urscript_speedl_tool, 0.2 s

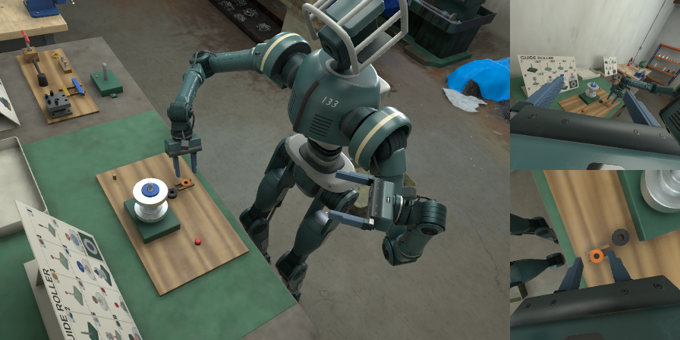R -75 1022 933, 16 93 -33, -90 0 -44, 46. L 294 672 593, -96 7 26, 25 -6 97, 110. Base. Camera 1095, 11 72 69, 99 -15 0

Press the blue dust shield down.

speedl(in_tool([-0.003, 0.000, 0.016, 0.00, 0.00, 0.00]), a=5) # right
rq_move(149) # right
speedl(in_tool([0.000, 0.000, 0.000, 0.00, 0.00, 0.00]), a=5) # left
rq_move(0) # left
set_base([0.000, 0.000, 0.00])
